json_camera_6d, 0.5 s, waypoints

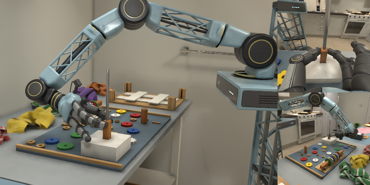R -119 99 1114, 88 36 -30, -38 18 -91, 17, tips 0 -20 175, 30 94 176, 0 20 177, -30 103 173. Camera 1243, 4 -98 -22
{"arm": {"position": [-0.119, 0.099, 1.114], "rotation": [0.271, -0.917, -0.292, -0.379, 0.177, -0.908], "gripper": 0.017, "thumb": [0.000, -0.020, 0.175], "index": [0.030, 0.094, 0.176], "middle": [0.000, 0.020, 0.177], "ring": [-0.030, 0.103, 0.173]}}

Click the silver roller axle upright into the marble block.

{"arm": {"position": [-0.118, 0.106, 1.116], "rotation": [0.270, -0.917, -0.293, -0.379, 0.179, -0.908], "gripper": 0.002, "thumb": [0.000, 0.009, 0.160], "index": [0.030, 0.094, 0.176], "middle": [0.000, -0.027, 0.148], "ring": [-0.030, 0.108, 0.170]}}
